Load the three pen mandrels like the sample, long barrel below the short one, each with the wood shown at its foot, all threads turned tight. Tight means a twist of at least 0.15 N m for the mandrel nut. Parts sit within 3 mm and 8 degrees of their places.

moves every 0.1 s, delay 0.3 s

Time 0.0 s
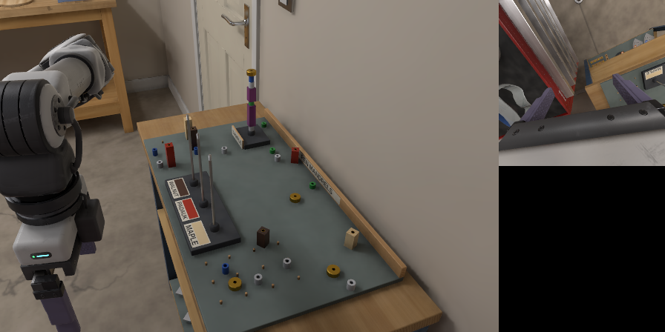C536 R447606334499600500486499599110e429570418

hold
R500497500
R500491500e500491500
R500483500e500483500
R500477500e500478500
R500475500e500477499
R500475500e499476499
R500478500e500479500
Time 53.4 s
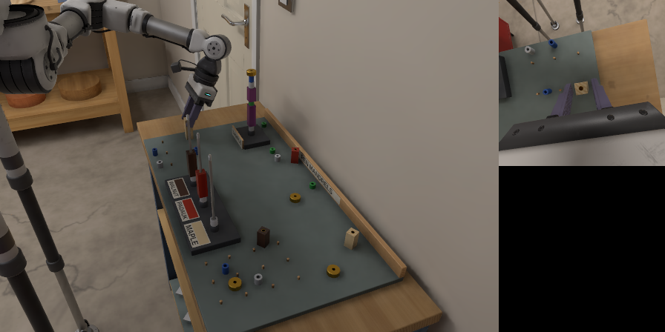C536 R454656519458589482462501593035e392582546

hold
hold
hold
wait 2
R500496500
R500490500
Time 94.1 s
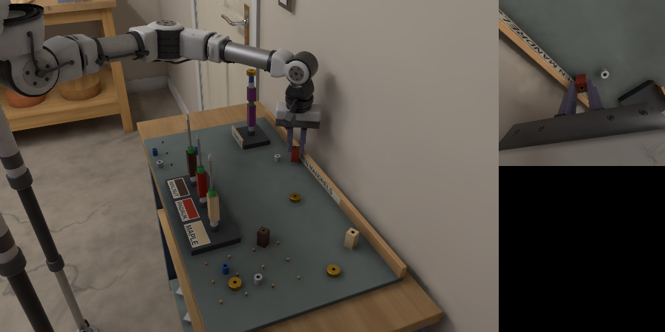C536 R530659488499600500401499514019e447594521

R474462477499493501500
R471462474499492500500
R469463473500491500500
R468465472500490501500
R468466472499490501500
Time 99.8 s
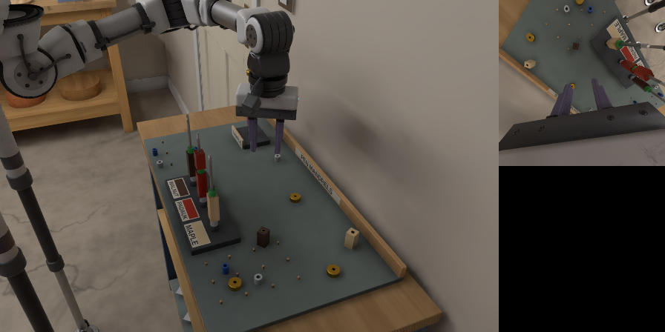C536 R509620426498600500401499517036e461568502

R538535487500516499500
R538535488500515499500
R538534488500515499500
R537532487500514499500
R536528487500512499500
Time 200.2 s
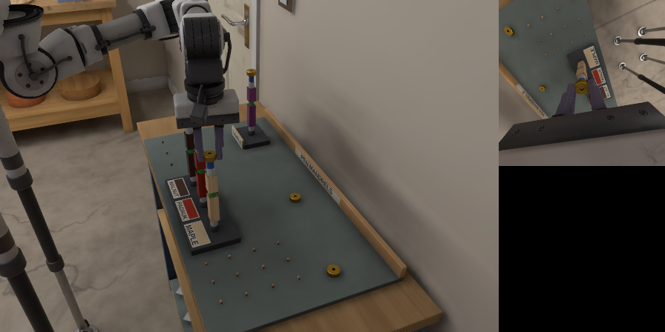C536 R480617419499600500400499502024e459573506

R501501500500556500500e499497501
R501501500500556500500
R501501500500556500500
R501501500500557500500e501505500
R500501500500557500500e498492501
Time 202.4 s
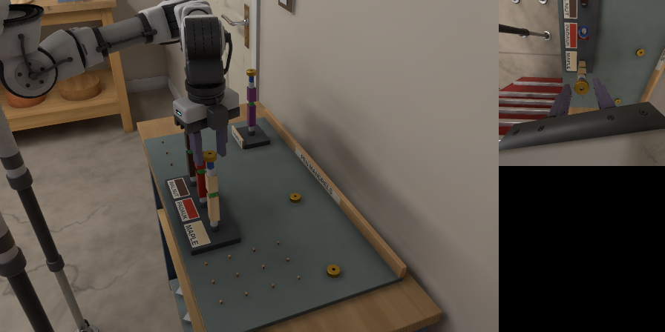C536 R480617419499600501581501559041e460575506

R534501484500490500500
R540510482500485500500
R542516481500483499500
R541520482500482499500
R538522483500481499500
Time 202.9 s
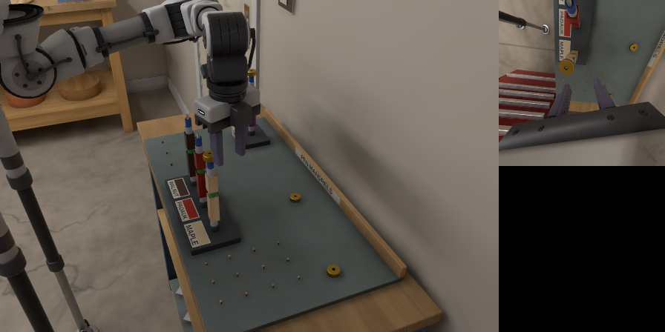C536 R494616413498600501572501569041e465573497

R536524484500481499500
R534524485500482499500
R533525485500482500500
R532526485499482500500
R532529486500481499500
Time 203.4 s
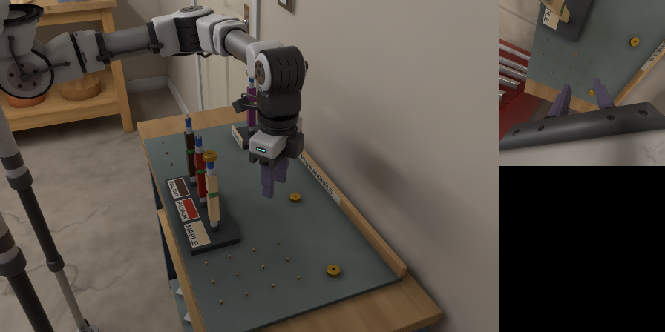C536 R514628404499600501545500589041e471577482

R531531486500481499500
R531533486500482499500
R530536487500482499500
R526538488500484499500
R521538490500486499500
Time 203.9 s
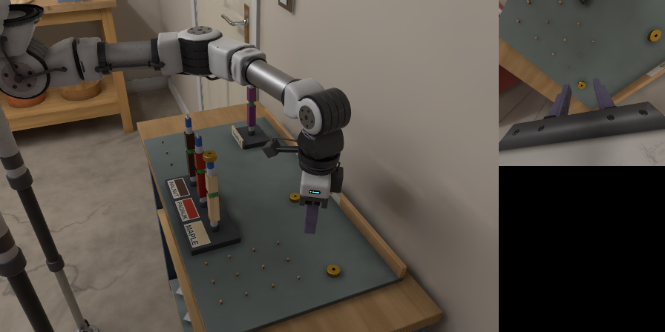C536 R531643396498600501512500599041e475584466

R514533493500490499500
R508527497500494499500
R503516499
hold
hold
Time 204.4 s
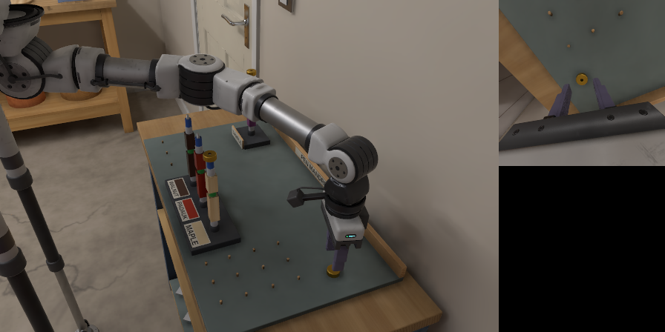C536 R540661392499600501490499600041e475593453

hold
R500508500
R500514500499500500500
R499515500
R500510501
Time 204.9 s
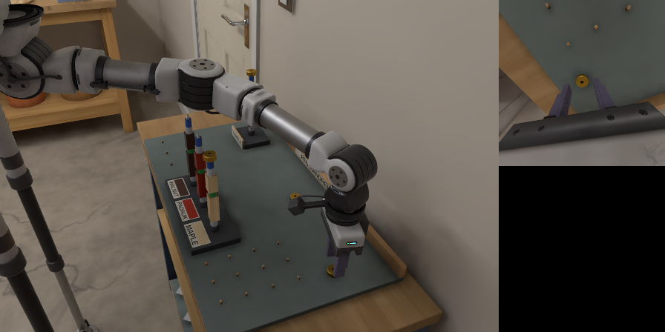C536 R540663391499600501490499599041e475594452

hold
hold
hold
R500500500500500500460
R500500500500500500460
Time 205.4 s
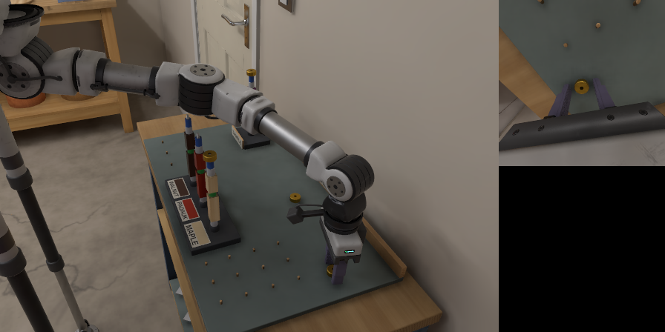C536 R540668391499600500490500599041e475596452

R500500500500500500460
hold
hold
R500500500500500500472
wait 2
R500497500
R500490500
R496481503
R489473507500498500500
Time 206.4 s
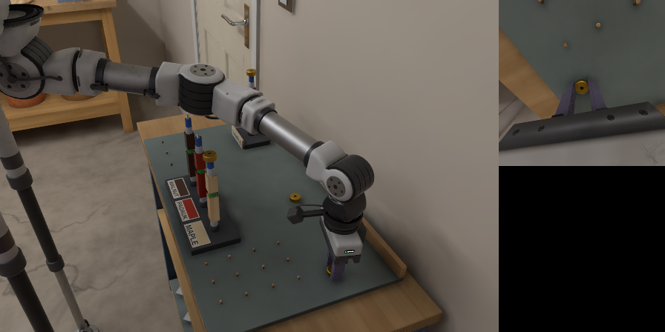C536 R540668391499600500490500599024e475596452

R481468513500493500500
R473465519500487501500
R469466522500483501500
R469468522500481501500e493487540
R469471520500481501500e492490535
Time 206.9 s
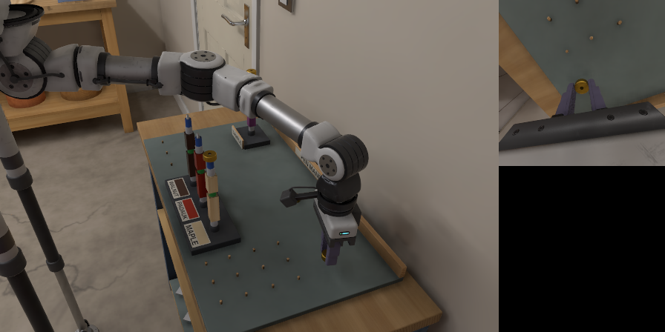C536 R536657394500600500485500599024e475591461

R471472520500481501500
R472474519500481501500
R472476519500481501500
R472476519500481501500
R472477519500480501500
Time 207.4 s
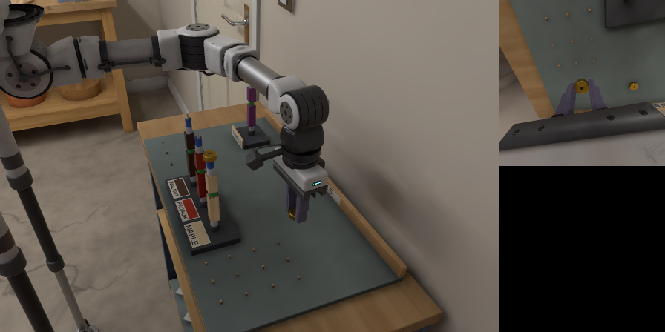C536 R520640406500600500454500589024e472583482

R472478519500480501500
R471479519500481501500
R471478520500481500500
R470478521500481500500
R468479522500481501500
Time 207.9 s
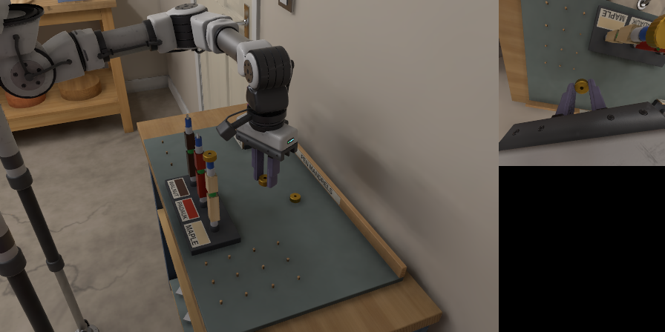C536 R505628416499600500426500567024e465577497

R466480523500481501500
R465482524500481501500
R464484525500483501500
R467489523500487501500
R472495519500492500500
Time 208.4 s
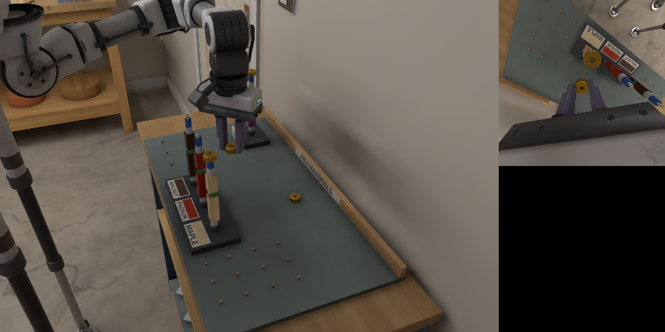C536 R488616428500600500407500537024e455570511

R481499512500496500500
R492500505500498501500
hold
hold
hold
